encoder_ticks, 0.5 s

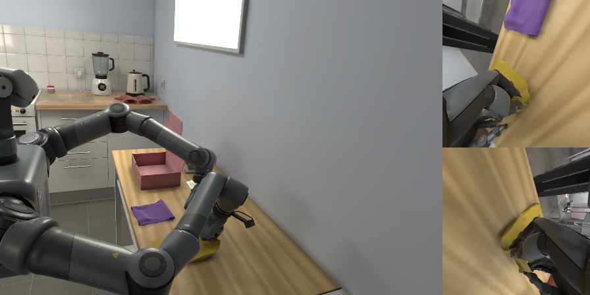R joints 65 43 -49 88 100 -90 -141, 611 -51 870, 42 51 -75, -88 3 -47, 0, tips 15 42 124, 24 52 125, 6 53 126, -13 48 121. L joints 101 47 -98 83 135 -69 -153, 612 46 871, 40 -46 -79, 88 -3 47, 0, tips 17 -42 123, 24 -55 124, 6 -52 125, -13 -48 121. Torso joints 535. Base. Camera 240 -857 1478, 39 86 -32, 92 -38 9
2783,2540,1495,3051,3187,1024,440,0,15,42,124,24,52,125,6,53,126,-13,48,121,3199,2585,931,2994,3581,1268,304,0,17,-42,123,24,-55,124,6,-52,125,-13,-48,121,535,0,0,2048

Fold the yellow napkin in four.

2830,2445,1476,2840,3205,972,358,0,22,77,106,22,30,115,6,39,119,-12,48,120,3114,2471,1004,2773,3570,1142,254,0,21,-70,109,23,-38,116,6,-41,119,-13,-48,121,535,0,0,2048
